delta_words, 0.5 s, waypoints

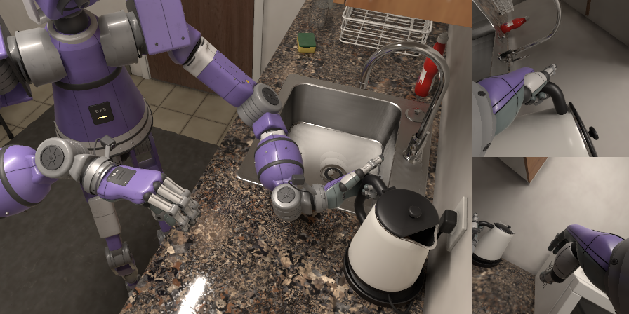R -99 582 399, 62 73 -28, 67 -68 -29, 52, tips 15 13 124, 21 80 126, 4 80 126, -12 80 122. L 324 700 538, 79 -25 -56, -59 -4 -81, 0, tips 63 -97 80, 21 -41 73, 5 -42 67, -12 -50 72. Camera 1805, -1 73 68, 100 1 0

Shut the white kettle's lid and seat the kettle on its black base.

R left 2 up 1 tipaway 0 close 1t500500500i500500500m500500500r500500500 L left 25 up 18 away 18 tipaway 1 ccw 9 tipleft 1t500500500i501497497m500499499r500499500
